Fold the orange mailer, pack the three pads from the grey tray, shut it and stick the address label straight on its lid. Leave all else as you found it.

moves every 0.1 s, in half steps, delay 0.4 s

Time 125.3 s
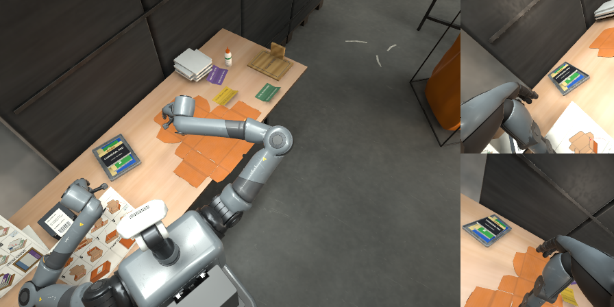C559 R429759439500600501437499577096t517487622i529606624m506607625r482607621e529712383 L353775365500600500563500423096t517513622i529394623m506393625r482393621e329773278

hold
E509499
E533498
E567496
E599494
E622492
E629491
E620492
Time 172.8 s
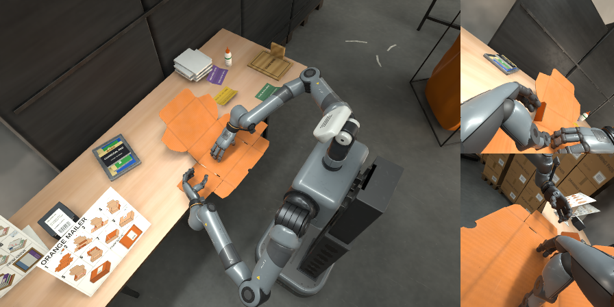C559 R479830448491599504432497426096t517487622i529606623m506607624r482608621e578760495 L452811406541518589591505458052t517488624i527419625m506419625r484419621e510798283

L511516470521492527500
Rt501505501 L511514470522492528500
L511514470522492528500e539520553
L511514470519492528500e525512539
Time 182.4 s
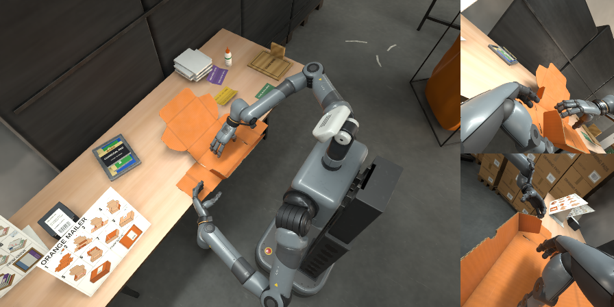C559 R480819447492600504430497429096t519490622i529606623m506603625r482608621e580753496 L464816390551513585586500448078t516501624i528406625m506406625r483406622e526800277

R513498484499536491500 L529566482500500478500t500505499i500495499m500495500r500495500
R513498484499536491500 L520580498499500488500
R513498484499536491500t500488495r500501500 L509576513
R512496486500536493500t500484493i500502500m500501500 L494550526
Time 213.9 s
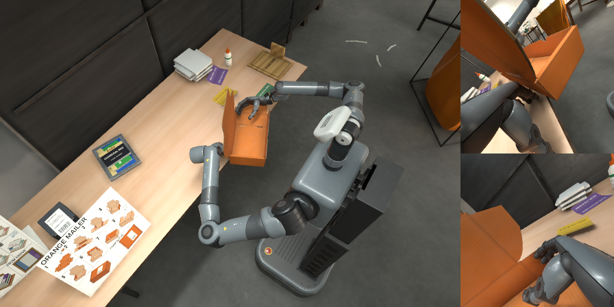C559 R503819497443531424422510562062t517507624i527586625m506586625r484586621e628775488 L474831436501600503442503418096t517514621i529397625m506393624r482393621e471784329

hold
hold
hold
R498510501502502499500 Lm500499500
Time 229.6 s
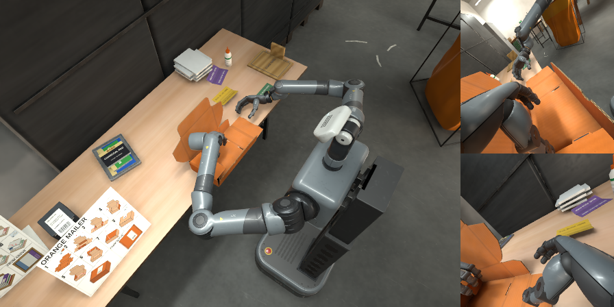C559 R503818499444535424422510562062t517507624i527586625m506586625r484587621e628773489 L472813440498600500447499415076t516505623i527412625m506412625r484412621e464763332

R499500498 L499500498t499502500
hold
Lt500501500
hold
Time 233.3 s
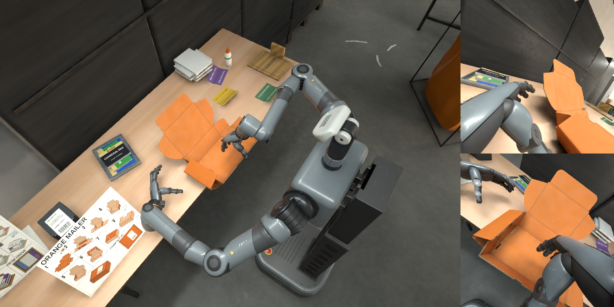C559 R491801425517597481422525557096t517485620i529608622m506610623r482609620e564750490 L419814403562539568568516429096t517529614i531378613m506376614r480377610e477781305

R502526499t500506502i499494502m500491501r500495500
R500514497t500504501i500497501m500496500r500496500e500502500
R502510499t500507501i500496500m500495500r500495500e496496498 L500500500
R500510500t500507500i500498499m500494500r500495500e500502500
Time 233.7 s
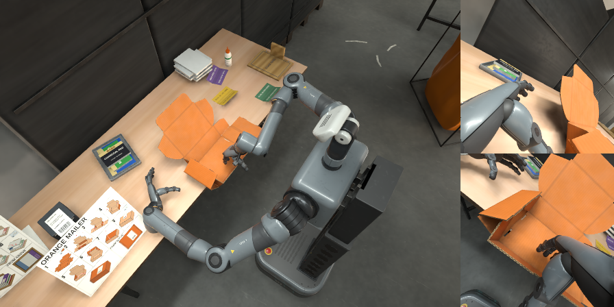C559 R492818421523596484423528557096t517488621i529607623m506609623r482608621e559759486 L413819406557527578579506439096t517532610i531374610m506374611r480374608e478787309

R503510498i499493499m500490500r501491500
R507510495t500506500i499493499m500495500r500495500
R509506491t500506500i499492499m500495500r500495500
R510504490t500507500i500496499m500495500r500495500
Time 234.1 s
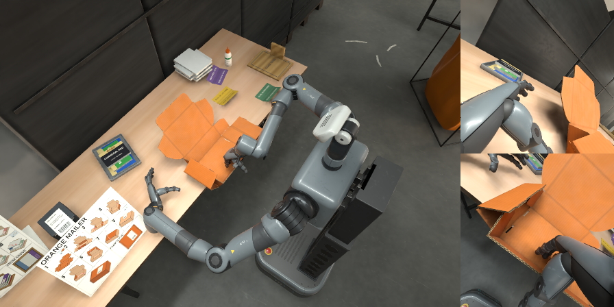C559 R492824421524596483423529557091t517493623i528599626m506602624r483601621e559760486 L413819406556526579580506441096t517533609i531374610m506373611r480374608e478787309

R508504494t500507500i500496500m500489500r501490500
R502504499499500498500t500506500i499495500m500495500r500495500
R497504502t500506500i499494500m500495500r500495500
R493502505499500498500t500505500m500501500r500495500
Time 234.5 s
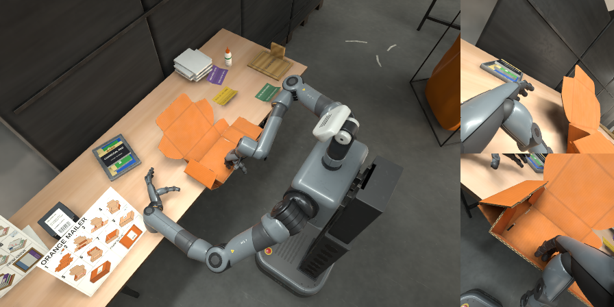C559 R493826420523596482423529557075t517501623i528591625m506594624r483594621e559761485 L413819406556526578580506441096t517533609i531374610m506373611r480374608e478787309

R493502505498500497500t500505500i500495500r501490500
R493502505t500504500i500495500r500495500
R492504506498500497500t500509500i499490500r500495500
R492504506t500503500i500498500m500499500
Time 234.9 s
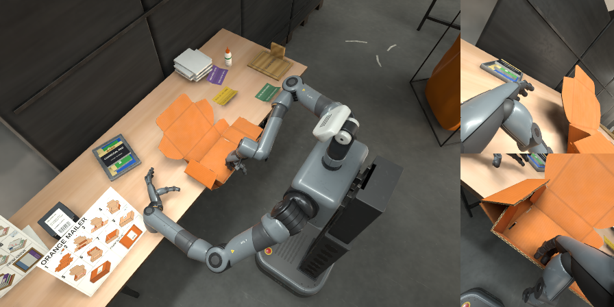C559 R494827420524595482423530557060t517508623i527585625m506586624r484586621e559762485 L413819406556526578580506441096t517533609i531374610m506373611r480374608e478787309

R492504506498500497500t500510499i500495499m500496500r500497500
R492504506497500495500t501519497i499491499m500492500r500497500
R492504506t501519497i499489499m500493500r500497500
R492504506497500495500t502523493i499487497m500492499
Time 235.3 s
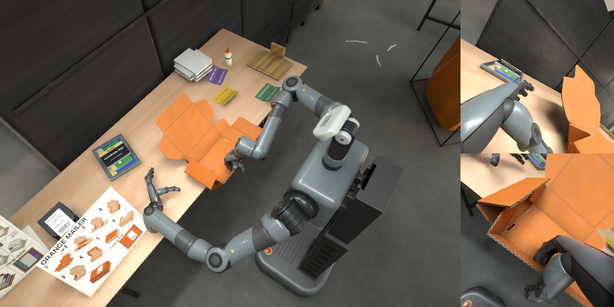C559 R492827421526595481424532556050t517515623i526578625m506584624r485578621e559762485 L413819406556526578580506441096t517533609i531374610m506373611r480374608e478787309

R491504504t502515495
R492504503496500498500t501514495i499486496m500489498r500496500
R493504505496500498500t500507499i499487497m500492499r501492500
R493504505t500507498m500493499r501492500
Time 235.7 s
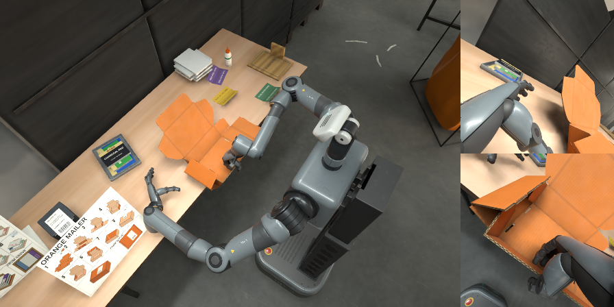C559 R490827422528594479425535556025t517531621i526569624m506577624r485575621e558762485 L413819406556526578580506441096t517533609i531374610m506373611r480374608e478787309

R495504503t501510497i499488497m500496500r501493500
R497504502t501512496i499488496m500496500r501494500
Rm500496500
Rt502514495i499488496m500496500r500496500
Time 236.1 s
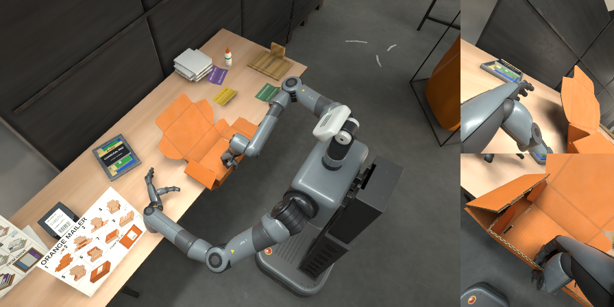C559 R489828423530592477426538555005t518542618i525561622m506566622r485570621e558763484 L413819406556526578580506441096t517533609i531374610m506373611r480374608e478787309

Rt502515494i499487496
Rm500497500r500497500
Rt502516493i499486495m500496499
Rt502517493i499485495r500497500
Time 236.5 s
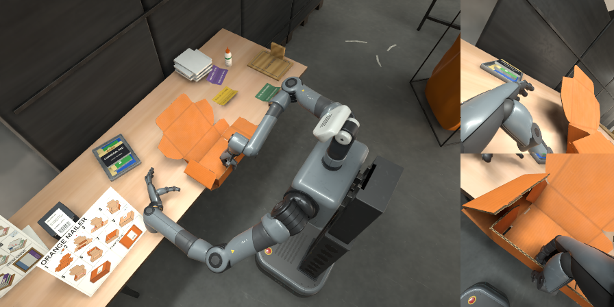C559 R488828423531592477426538555002t517542619i525559622m506562622r486563621e558763484 L413819406556526578580506441096t517533609i531374610m506373611r480374608e478787309

Rm500496499r500495498
R501504504r500495498
R499504516500498497500t502518493i499484494m500496499r500495498
R496504525t503520492r500497499
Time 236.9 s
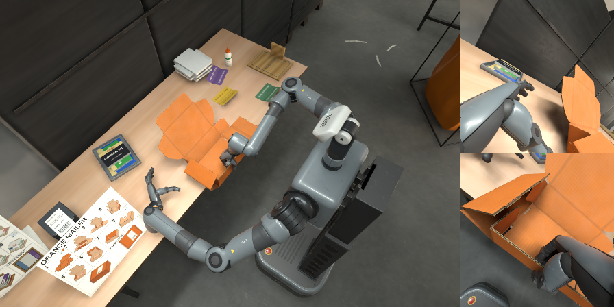C559 R488828423530592477426538555001t517542620i525558623m506560622r486559622e558763484 L413819406556526578580506441096t517533609i531374610m506373611r480374608e478787309

R494504526499498498500
R494504526
R492504527t503521491m500496498
R492504527 L504502509
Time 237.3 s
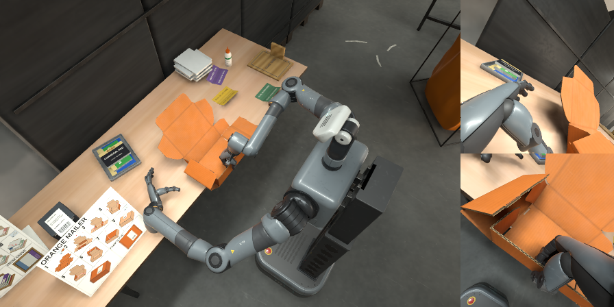C559 R487828424531592477425538554000t517541621i524557624m506558623r487557621e558762485 L413819406556526578580506441096t517533609i531374610m506373611r480374608e478787309

R494504526500498497500 L510504525499498498500
R494504526e502490503 L520506542497498500500
R494504526499500498500 L526508555
R495504521 L525506553498500501500
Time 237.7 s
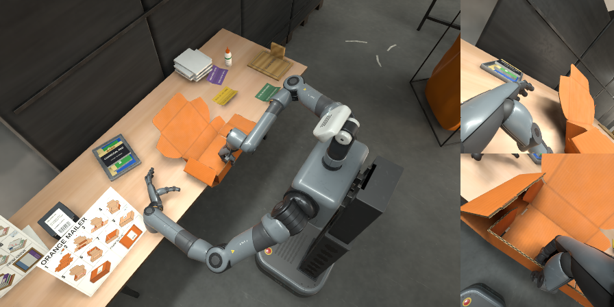C559 R486828429531592477424538553000t517541621i524556624m506558623r486558621e560762486 L413819406556526578580506441096t517533609i531374610m506373611r480374608e478787309

L519506541
R501504504 L510504525498498501500
hold
hold
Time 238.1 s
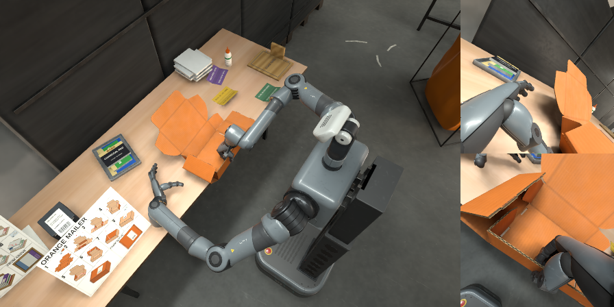C559 R484828434531593478424538552000t517541621i524556624m506558623r486558621e561760487 L417820414556526579581505441096t517533609i531374610m506373611r480374608e478788310

hold
hold
Rt503520491i499486494m500495497 L500500503
Le512522506
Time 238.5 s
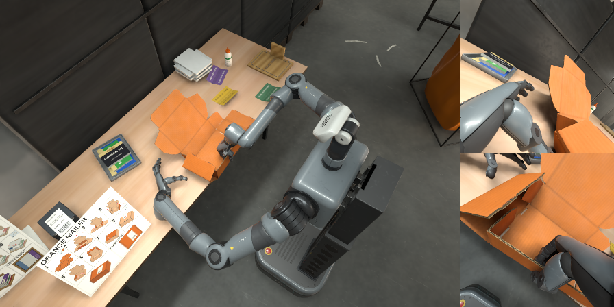C559 R484828436531593478424538553000t517541621i524556624m506558623r486558621e562760487 L420821420555528579581505442096t517533609i531374610m506373611r480374608e478789311

L501502502e524542513
L503502500e528546515
L501500502e528544522
Le528546529
Le523534526
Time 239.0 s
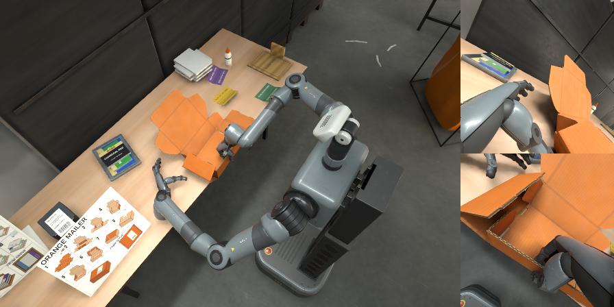C559 R484828436531593478424538553000t517541621i524556624m506558622r486558621e562760487 L420821420555528579581505442096t517533609i531374610m506373611r480374608e479790312

L501502502
L501500502500502500500
hold
hold
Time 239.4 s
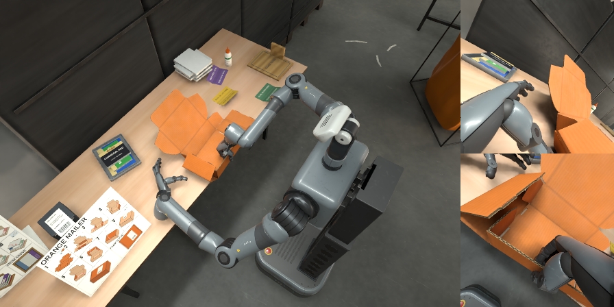C559 R484828436531593478424538553000t517541621i524556624m506558622r486558621e562760487 L420821420555528579581505442096t517533609i531374610m506373611r480374608e485800316

L501500502t500499500i500501500
L514500500t500501499i500500499m500499499r500499499
L527500501501502502500t500502498i500498498m500498498r500498498
L526500513501514504500m500498498
L519496531500528507500t500503498i500497498m500497498r500497498
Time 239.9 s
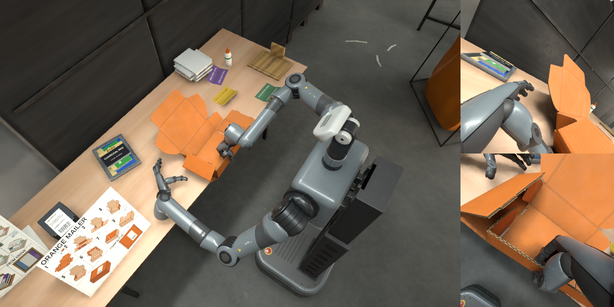C559 R484828436531593478424538553000t517541621i524556624m506558622r486558621e562760487 L420821420556528578581505441096t517533609i531374610m506373611r480374608e487802318

L517496539501534509500m500498498
L521496534501532509500i500498499
L533494516505520507500i500499499m500499499r500499499
L542492497508506504500
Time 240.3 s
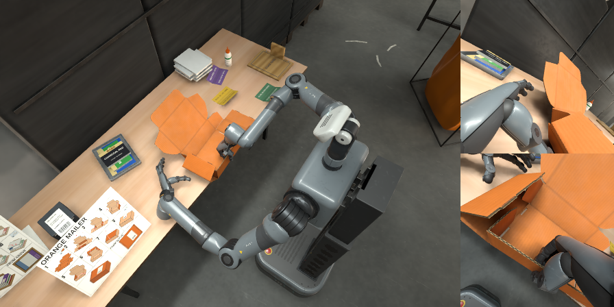C559 R484828436531593478424538553000t517541621i524556624m506558622r486558621e562760487 L424821420557528577580506440096t517534608i531373609m506372610r480372606e488803317

L547494484510496503500
L548492481510492503500t500498501i500502502m500502502r500502502
L546492482510488500500t500497502i500502501m500501500r501506505
L546492485509486496500t500493505i500504503m500502501
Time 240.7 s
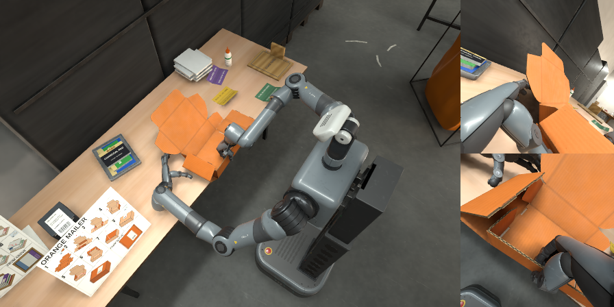C559 R484828436531593478424538553000t517541621i524556624m506558622r486558621e562760487 L429820427571532563563511423096t517536607i532371607m506370608r480370605e483800327

Rt504520491m500494497r500497499 L541492489508482490500t499488508i500507504m500504501
L534490493506478488500t499480512i500511507m500506503
L526492499505474489500t500482509i500510505
L521492505505474489500t500482508i500511506m500507504r500503502e532504463
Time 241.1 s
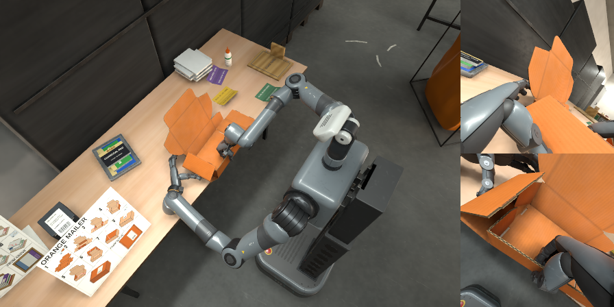C559 R484828436531593478424538553000t517541621i524556624m506558622r486558621e562760487 L440818423567528569567519428096t517535607i532371607m506370609r480372606e493807316

L512494506503484493500t501486506i500509505m500506504r500504504
L505496504502494499500t501489504i500508504
Lt501490504i500508504m500504503r500503503
Lt501489504i500508504m500503502r500503502
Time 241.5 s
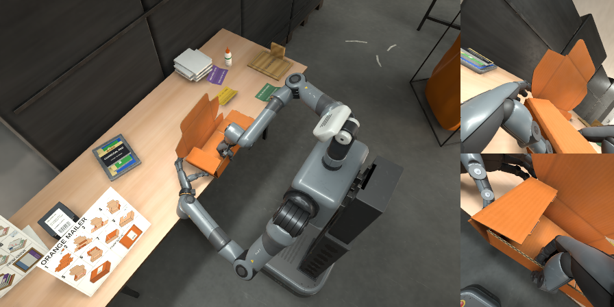C559 R484828436531593478424538553000t517541621i524556624m506558622r486558621e562760487 L447816421556520580579516441096t515519618i531380613m506376611r480375609e503810306

L502498506502498499500t502492503i500508504m500503502r500504502
R500504500500500500500 L504494509498496494500t502496501i500506503m500501501r500504502
R502504499502500503500 L508490511493494490500t503489501i499513507m500509506r501507504
R500504497503500505500 L512486514490488490500t504494501i499510506m500507506r501511506
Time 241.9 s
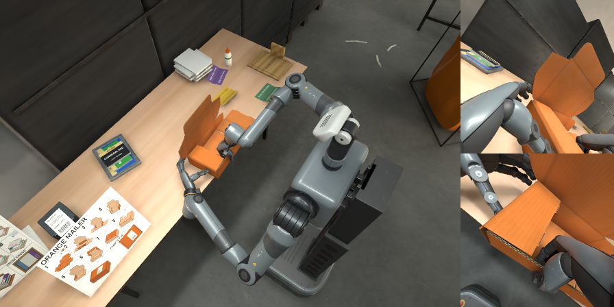C559 R484828436531593478424538553000t517541621i524556624m506558622r486558621e562760487 L448815422551518584583514447096t514511622i530384615m506382615r481379613e505810303

R502506496503500505500 L515486519490482492500t506495501i499508505r501508505
L522490521492480496500t507501501i500503502m500498500r500502501
Rt505523490m500498501r500496499 L526496526495480496500t506505499i500499500m500495498r500496498
R496506491497500500500 L525508529493476497500t505515495i501491494m500488493r499487492
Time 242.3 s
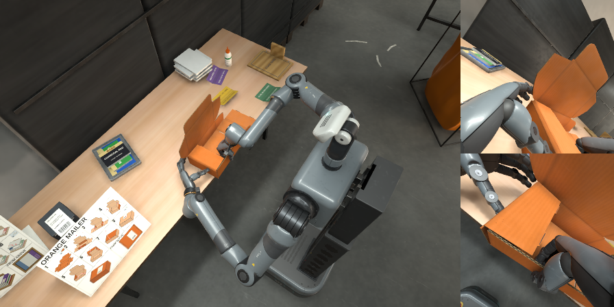C559 R484828436529593480423536553000t516541621i524556624m506558622r486558621e562760488 L448814422550518585585510448096t511511622i530386617m506386618r481384616e504808301

R493504490 L523514530493474497500t508512496i500497498m500496499r499495497
L521522527494478499500t509512495i501494495m500494496r499493495
L518526526496482501500t513512493i501491493m500492494r499492494
L512532521t515511491i501489492m500490492r499490492
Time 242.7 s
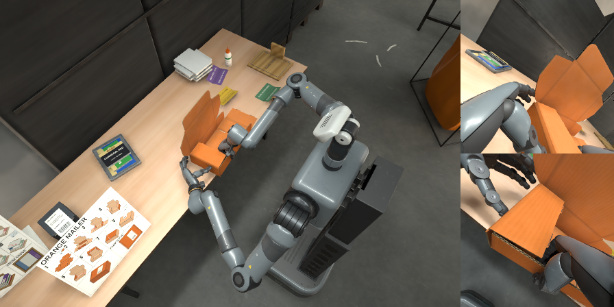C559 R485828437527595482422532554000t511539621i524553622m506556621r487557621e564760488 L450812424541523588590504457096t506513620i530389620m506388621r482390619e502804296

L509528516502488499500t513509491r499492494
L512522514t513505493i500497498
Lt511504494
hold
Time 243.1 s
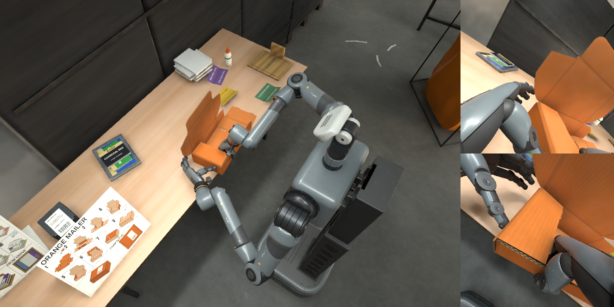C559 R485829437526595481423532555000t510539621i524552622m506556623r486558621e564761488 L451815426531528591594503467096t509528613i531380614m506380616r481380613e514815304

hold
R494498492 L512502514505502504500t502502498i500503502m500502502r500503502
R497500495499500498500 L514496510512510506500t498498501m500501501r501506504
R498500497 L512492506515514507500t497491506i500508505m500504502
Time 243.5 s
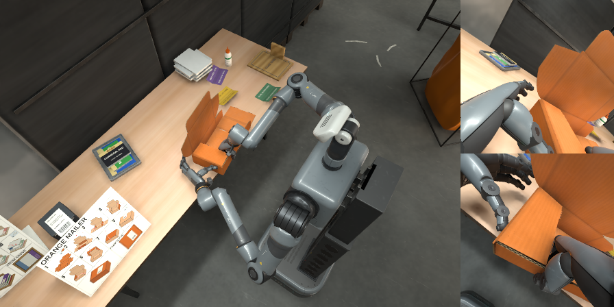C559 R485829437526595481423532555000t510539621i524552622m506556623r486558621e564761488 L451818426530528591595502469096t519532609i531373609m506372611r480372607e515816304

R498500501500500500500 L512490504513516505500t498486508i500510505m500506502r500504503
R497500500500502500500 L509492509511516505500t499483509i500510505m500506502e381376480
R498500497499506498500 L491494501506512505500t500481509i500511505m500506502r500502502e389366502
R495500493498506497500 L479496495506508505500i500509504r500502502e427402517
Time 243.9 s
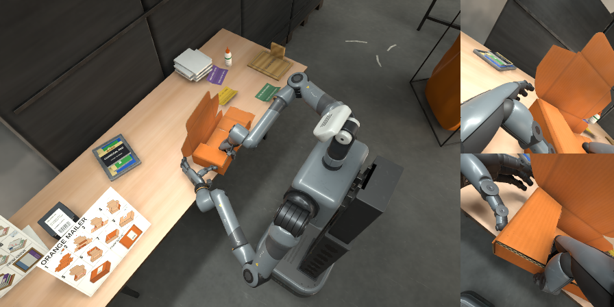C559 R486829437526595481422532554000t510539621i524552622m506557623r486558621e564761489 L452817427535525591593506463096t519530611i531375611m506373612r480375609e509810299

R494502492499508496500 L482496495505508504500t501487506i500509504r500502502
R493502490500510497500 L486496500502512503500m500501501r500502502
R492502489499512498500 L486498505502512503500t501497502i500505502
R491502491498512497500 L487498509501510502500t501494501i499513507m500510507r501505503
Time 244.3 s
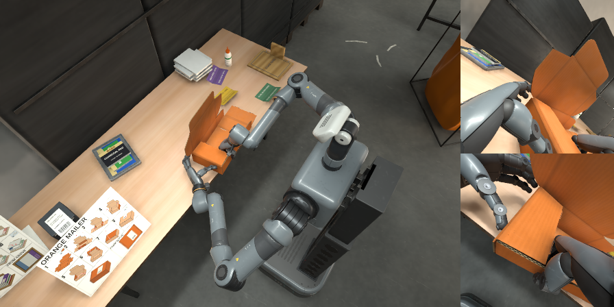C559 R485829438524595481423531556000t511540621i524553623m506557623r486558621e565761489 L454815427546519587587512452096t515517618i530382614m506380614r481379612e484783294

R493502493498512497500 L488498511500510503500t501495500i499510507m500509507r501510506
R491502491498512497500 L490498510500512503500t501500499i499508505m500506505r501511506
R489500491498514497500 L491498509500512503500t501506498i500505503m500500502
R489500491499514498500t507523490m500497498 L491498509500512503500t500509498i500504502m500498500
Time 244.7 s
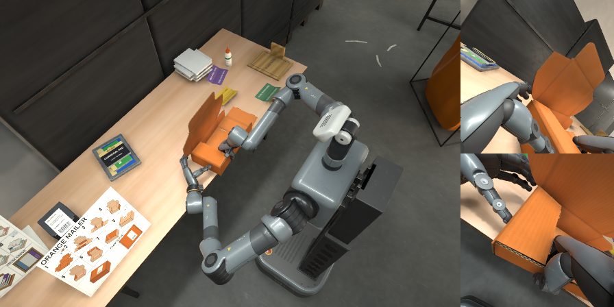C559 R484829436523595480427530561000t511540621i524553622m506557623r486559621e563762487 L451815426552517584583514446096t516507623i530386616m506382615r481381614e477774299

R491500494499510498500 L493498507500510503500t500515495i500499500m500495499r499493496
Lt500518493i501495496m500491495r499489493
R497500500 L501498504t500516493i501492493m500491494r499491494
R499502498498502497500 L500498503501502502500r499492495
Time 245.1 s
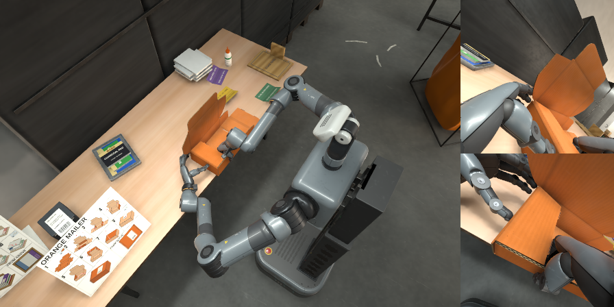C559 R483829434522595478431531566000t511540621i524553622m506557623r486558621e560762486 L449815427557517580579514440096t517504623i530387620m506390622r482391620e473771304

L498498501i500497496
hold
R500500500500500500500 L500500500500500500500i500501500
Li500501502
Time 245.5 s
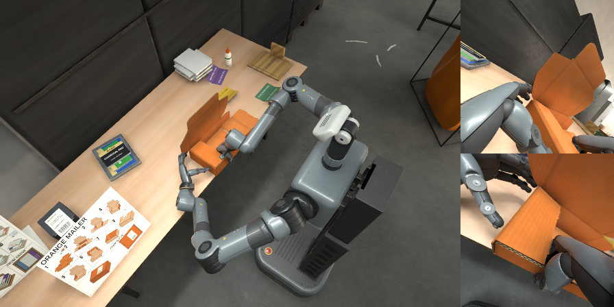C559 R481829433520595477435530569000t510540621i524553622m506557622r486558621e559763485 L448815428561517577576513436096t517524617i531380615m506382618r481384615e472770307

Li500502502
L499494498495500496500i500503503
L499486496487502492500
L501480494482502488500t501500500i500503502
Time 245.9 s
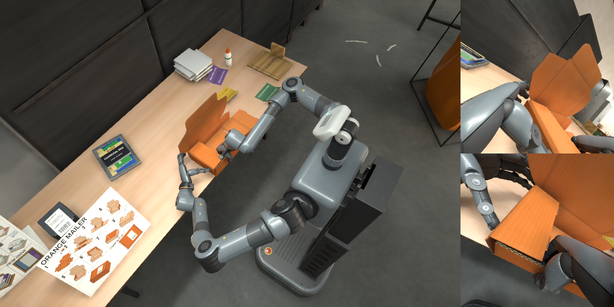C559 R481829433521595477435531570000t510540621i524553622m506557622r486558621e559763485 L448815428562517576575514436096t516528615i531377611m506379616r481379612e471769307

L499478496480500485500i500503502
L499482498485498489500
hold
Li500502501
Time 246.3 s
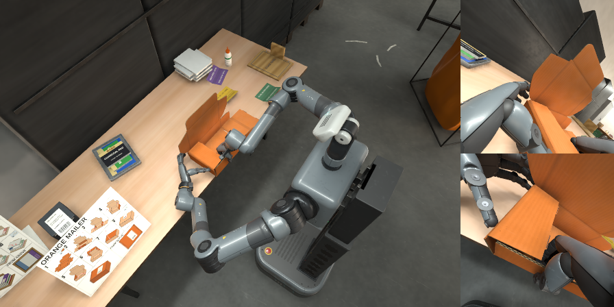C559 R481829433520595477435531570000t510540621i524553622m506557622r486558621e559763485 L448814428563517576575510435096t516529614i531378613m506379616r481379612e471767306

hold
L502500499
Li500501501
hold
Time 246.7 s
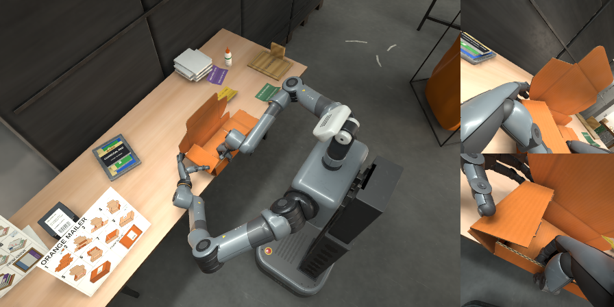C559 R481829433520595477435530570000t510540621i524553622m506557622r486558621e559763485 L448811427564521574576496435096t517529614i531380614m506379616r481379612e470760305

hold
R500500500501500502500 L507502507499492508500t500498501i500501500m500501501r500502501
R502500499503500505500 L514506512498484514500t500499500i500502501m500500501r500504503
R502500499505502507500 L518510515500480514500i500501501m500499500r500503502
R502500499506502508500t507522490m500498499r501494498 L521514517501480512500t500502499i500499500m500498498r500499499
Rm500499500 L525516519500480507500t499503498i500499499m500497497r500497497
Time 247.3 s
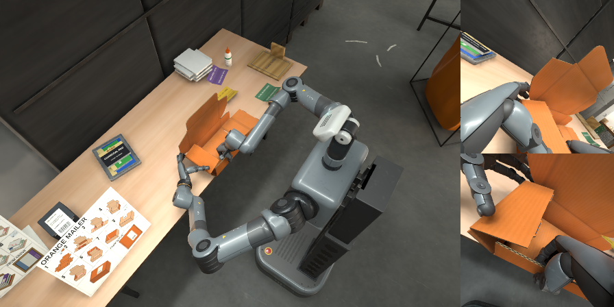C559 R482829433520595477435530570000t510540621i524552622m506557622r486558621e559763485 L448811427564521574576496435096t517529614i531380615m506379616r481379612e470760305

L523516516500480503500i500499499r500497497
L513518508498478501500t499503495i500498497m500496497r500497496
L510522508497480500500t499503496i500499498r500498497
L507526507498484497500t498503496i500498497m500496497r500497496
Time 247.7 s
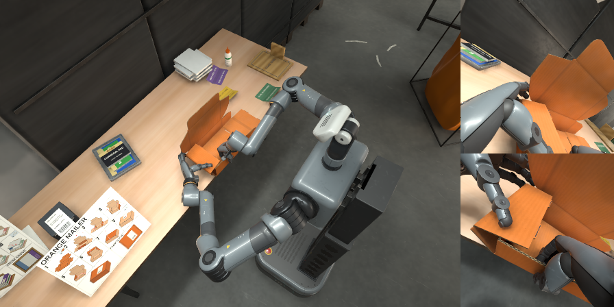C559 R482829433515597481434525571000t510540621i524552622m506556622r486558621e559763485 L450812430552526581584503445096t517528614i531378614m506378616r481379613e477774299

Rt506522490 L505530507499490498500t496503495m500497497r500498498
L502530503t494502496i500499499r500499500
hold
Lt491502497
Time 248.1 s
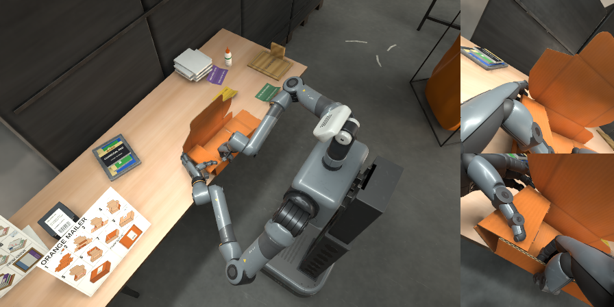C559 R482829433515597481434524571000t510540621i524552622m506557622r487557621e560763485 L453814433541527587590504457096t519532611i531374610m506375613r480374608e498804301

Lt490502496i500501501
Lt489502496
L502518503t487502496m500502501
Lt486502496e533528516
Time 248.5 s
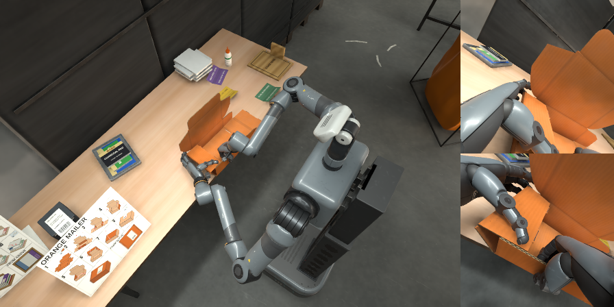C559 R482829433515597481434524571000t510540621i524552622m506557622r487557621e560763485 L453816433537527589592501461096t525534608i532372607m506370609r480372606e501808303

Lt485502496e549540524
L502520503499496506500t484501496e555544530
Lt483501496e553540531
L504520502t482500496m500502502
Lt481500496
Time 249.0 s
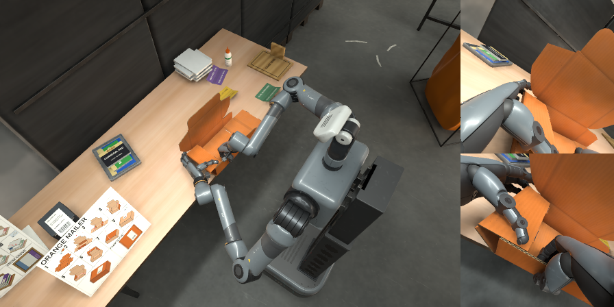C559 R482829433515597481434524571000t510540621i524552622m506557622r487557621e560763485 L453816433538527589592501461096t524535608i532372608m506371609r480372606e503809304

Lt480500495
Lt480500495m500502501
hold
Li500500501
